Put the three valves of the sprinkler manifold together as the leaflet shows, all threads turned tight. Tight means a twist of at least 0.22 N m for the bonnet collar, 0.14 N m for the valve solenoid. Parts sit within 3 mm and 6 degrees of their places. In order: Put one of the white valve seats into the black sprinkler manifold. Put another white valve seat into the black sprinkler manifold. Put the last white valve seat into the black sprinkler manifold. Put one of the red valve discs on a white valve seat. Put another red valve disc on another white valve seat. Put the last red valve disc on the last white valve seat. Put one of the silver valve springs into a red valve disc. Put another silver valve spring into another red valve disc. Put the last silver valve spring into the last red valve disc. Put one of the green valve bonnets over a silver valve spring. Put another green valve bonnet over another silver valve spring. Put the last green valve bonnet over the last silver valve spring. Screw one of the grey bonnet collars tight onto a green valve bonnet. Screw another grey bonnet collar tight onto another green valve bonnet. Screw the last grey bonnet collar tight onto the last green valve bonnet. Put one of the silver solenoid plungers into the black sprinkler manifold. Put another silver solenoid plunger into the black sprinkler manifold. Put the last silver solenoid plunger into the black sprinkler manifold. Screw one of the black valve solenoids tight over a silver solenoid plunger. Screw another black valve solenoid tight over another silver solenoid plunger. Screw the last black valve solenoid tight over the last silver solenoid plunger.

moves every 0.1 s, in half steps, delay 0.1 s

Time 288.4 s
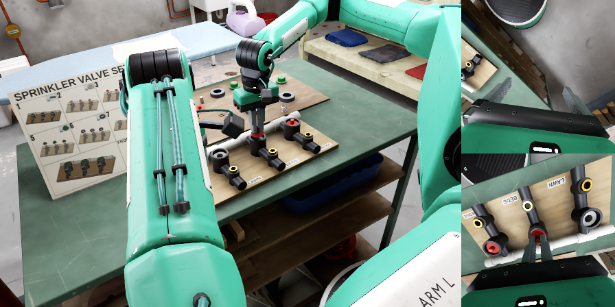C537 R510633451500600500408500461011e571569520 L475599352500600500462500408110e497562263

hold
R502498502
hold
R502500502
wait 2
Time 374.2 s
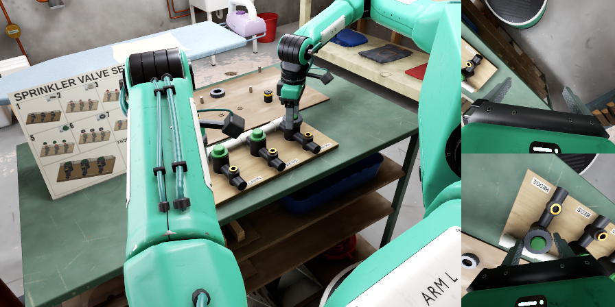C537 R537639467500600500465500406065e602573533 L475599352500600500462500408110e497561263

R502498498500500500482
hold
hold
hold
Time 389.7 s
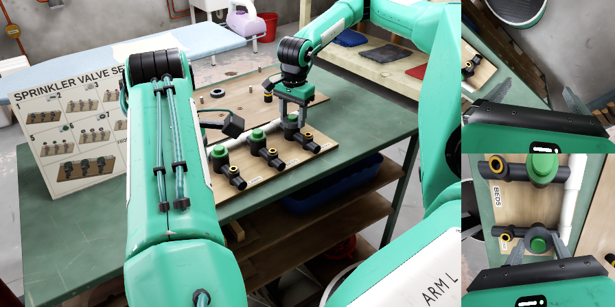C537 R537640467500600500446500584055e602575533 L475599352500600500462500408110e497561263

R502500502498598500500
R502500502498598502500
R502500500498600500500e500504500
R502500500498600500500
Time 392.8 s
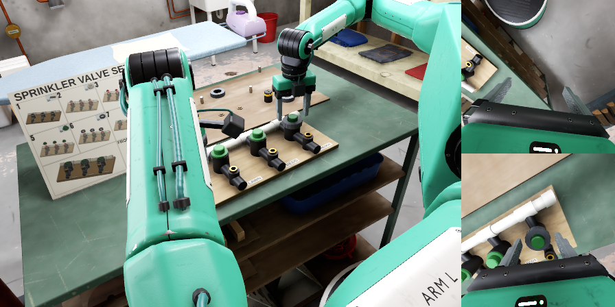C537 R537633470500600500595500532071e605574533 L475599352500600500462500408110e497561263

R508466567500430500500e553490509
R508484585500426500500e562498508
R509500595502424500503e562500506
R509512597502424500500
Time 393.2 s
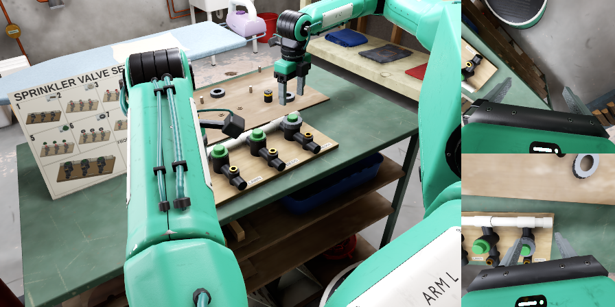C537 R538629485500600500569500572071e615573535 L475599352500600500462500408110e497561262

R507518597502424500500
R507524595502424500500
R509528593502424500500
R509530593502426500500
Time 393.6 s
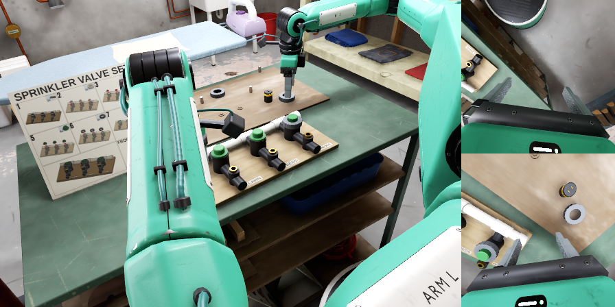C537 R540634506500600500519500598074e627574535 L475599352500600500462500408110e497561262

R507530593502426500500
R508526583502432500500
R507522569502442502500
R505516549502458502500
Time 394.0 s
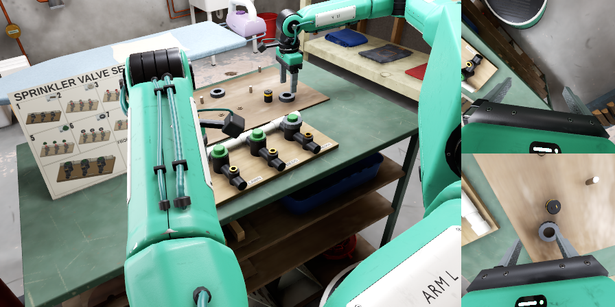C537 R542640525500600500467500594074e633576535 L475599352500600500462500408110e497561262

R503508530502476500500
R501502512500488500500
R502498502500496500500
hold
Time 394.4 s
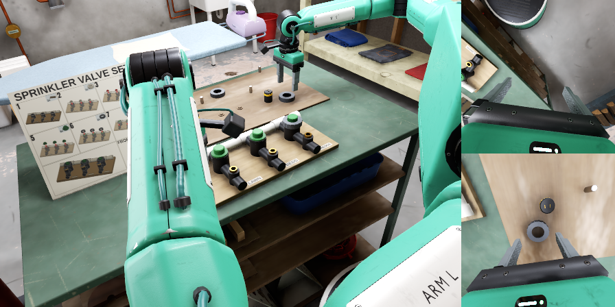C537 R542642531500600499451500587074e635576535 L475599352500600500462500408110e497561263

hold
R500498498
hold
R500498498
R500498496
hold
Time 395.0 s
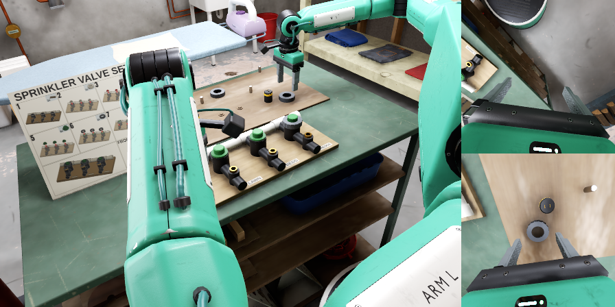C537 R542642531500600500451500587074e635576535 L475599352500600500462500408110e497561263

R500498498
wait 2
R502502498
R500506498
R500514498e494498501
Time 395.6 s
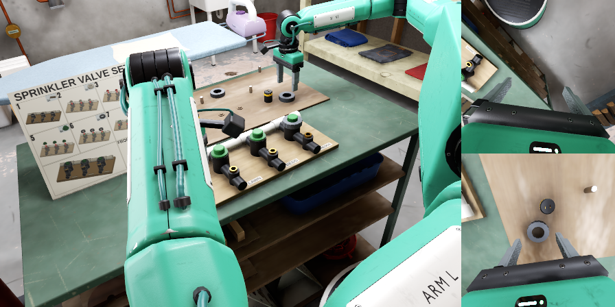C537 R542643531500600500451500587074e634576535 L475599352500600500462500408110e497561263

R500522498e492496501
R500528498
R500532498
R502532498
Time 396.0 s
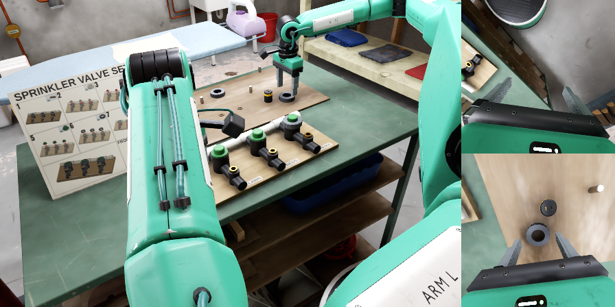C537 R542647531500600500451500587074e633576535 L475599352500600500462500408110e497561263

R500526498
R500518498
R502510500
R502502500
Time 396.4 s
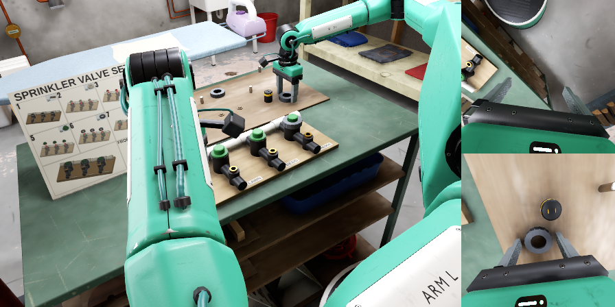C537 R542654531500600500451500587074e632578535 L475599352500600500462500408110e497561263

hold
R500498498500500500473
hold
hold
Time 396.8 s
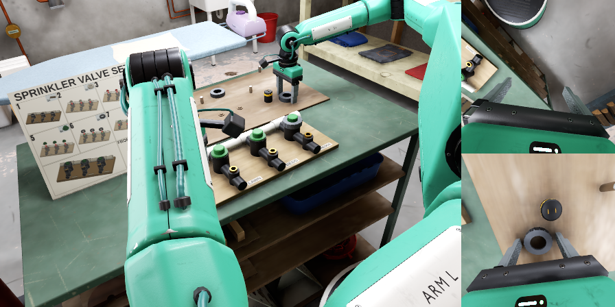C537 R542654531500600500451500587066e632578535 L475599352500600500462500408110e497561263

hold
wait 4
R504496500
hold
hold
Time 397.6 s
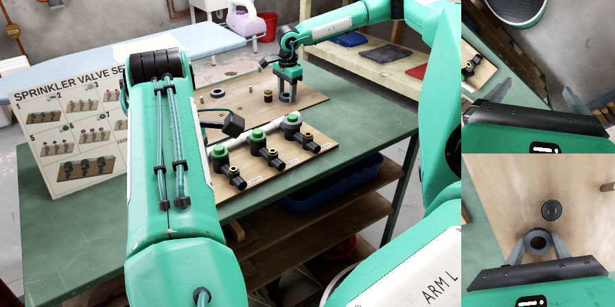C537 R542654531500600500451500587056e632578535 L475599352500600500462500408110e497561263

hold
R500488498502492500500
R500476498502482500500
R500458498500466500500
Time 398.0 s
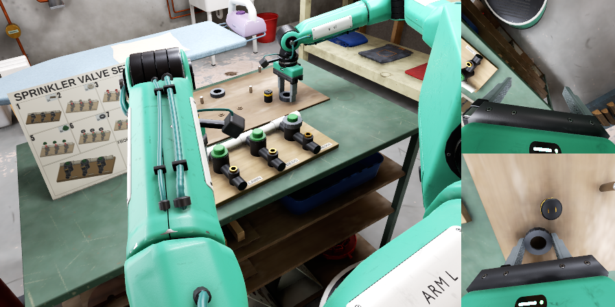C537 R542653531500600500449500586056e633578535 L475599352500600500462500408110e497561263

R501442494500452500500
R498434482500440500500
R491434469500430500500
R482448452500426498500
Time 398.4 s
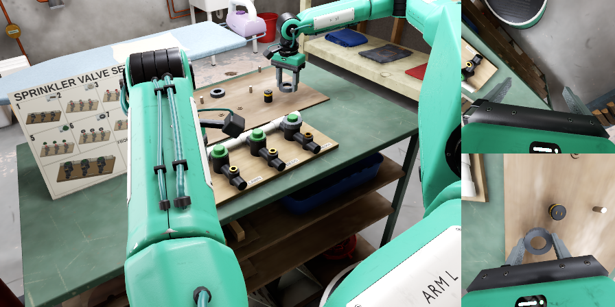C537 R541640529499600500419500558056e633575535 L475599352500600500462500408110e497561263

R476462437500426498500
R473476425500428500500e454492502
R471482421500428500500e450490501
R472484419502426500500e444494501
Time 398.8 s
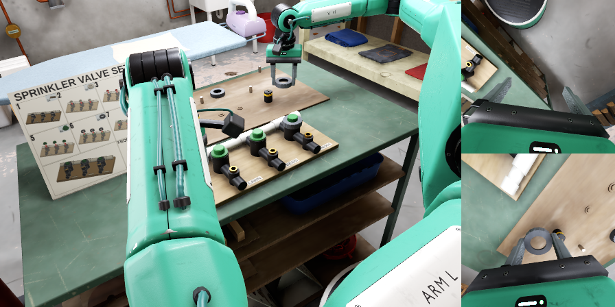C537 R536634517500600500401500513056e627574535 L475599352500600500462500408110e497561263

R470486419502426500500e440496494
R470486419500428500500e440498496
R472486419500428500500e434496492
R472486419500428500500e431496489
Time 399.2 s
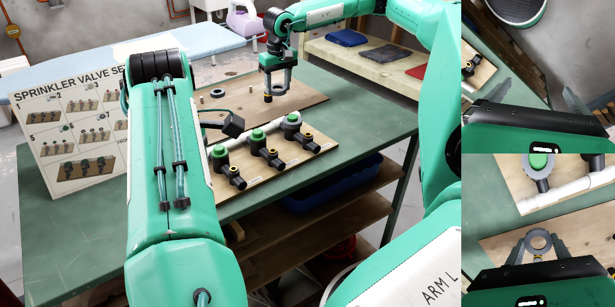C537 R529631499500600501409500458056e615573535 L475599352500600500462500408110e497561263

R472488419500428500500e431496487
R472492419500426500500e427498483
R470494419500428500500e424498479
R470494419500428500500e422496474
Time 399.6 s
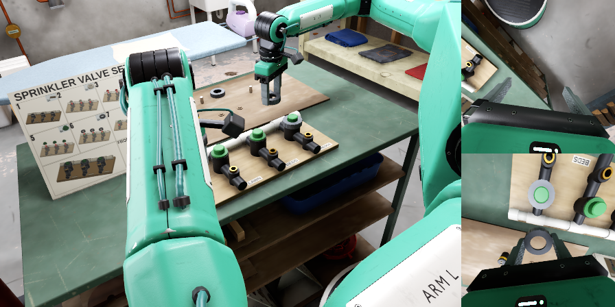C537 R522629479500600500452500412056e596572531 L475599352500600500462500408110e497561262

R472496419500428500500e422496471
R472498419500428500500
R471500423500428500500
R476506433500434500500
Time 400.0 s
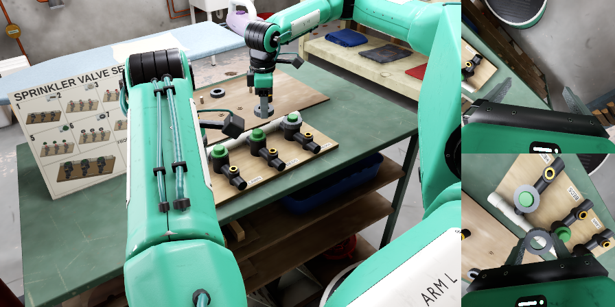C537 R514628462500600500506500400056e580571525 L475599352500600500462500408110e497561263

R481512446500444502500
R487512465500462502500
R494510481500478500500
R499506492498488500500
